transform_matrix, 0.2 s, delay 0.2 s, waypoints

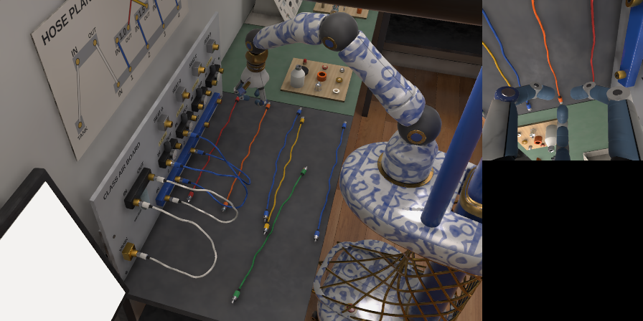R 609 -59 929, 8 -7 -99, 88 -46 11, 27, tips 0 -21 132, 19 11 133, -19 11 132. Base. Camera -54 1099 2029, 36 -59 -72, -86 -52 -1
matrix: 0.464 0.882 0.083 0.609 0.885 -0.460 -0.068 -0.059 -0.022 0.105 -0.994 0.929; gripper: 0.027; thumb: 0.000 -0.021 0.132; index: 0.019 0.011 0.133; middle: -0.019 0.011 0.132
base: 0.000 0.000 0.000

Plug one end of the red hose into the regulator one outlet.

matrix: 0.753 0.653 0.086 0.647 0.658 -0.749 -0.075 -0.137 0.015 0.113 -0.993 0.871; gripper: 0.028; thumb: 0.000 -0.020 0.132; middle: -0.019 0.010 0.132
base: 0.000 -0.001 0.000
